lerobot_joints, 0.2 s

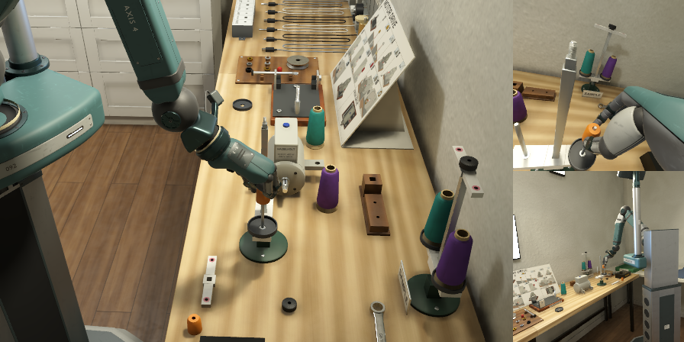R joints -31 31 134 -28 34, 452 270 194, -3 37 -93, 100 8 0, 10, tips 15 29 124, 15 63 125, 6 45 63. Torso joints 762. Base. Camera 914 -401 848, -46 65 -60, 81 58 0
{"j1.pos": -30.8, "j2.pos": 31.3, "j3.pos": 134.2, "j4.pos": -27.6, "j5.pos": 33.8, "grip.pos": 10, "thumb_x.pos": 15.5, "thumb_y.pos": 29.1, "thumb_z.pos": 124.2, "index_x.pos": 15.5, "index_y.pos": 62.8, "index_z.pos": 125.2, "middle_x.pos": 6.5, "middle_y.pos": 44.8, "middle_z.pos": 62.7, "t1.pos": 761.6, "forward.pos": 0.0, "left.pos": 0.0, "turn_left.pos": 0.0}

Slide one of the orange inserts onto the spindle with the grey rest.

{"j1.pos": -30.7, "j2.pos": 38.2, "j3.pos": 132.5, "j4.pos": -32.8, "j5.pos": 33.7, "grip.pos": 0, "thumb_x.pos": 16.2, "thumb_y.pos": 40.9, "thumb_z.pos": 121.2, "index_x.pos": 17.3, "index_y.pos": 51.8, "index_z.pos": 122.0, "middle_x.pos": 6.5, "middle_y.pos": 44.3, "middle_z.pos": 63.0, "t1.pos": 761.7, "forward.pos": 0.2, "left.pos": 0.0, "turn_left.pos": 0.0}
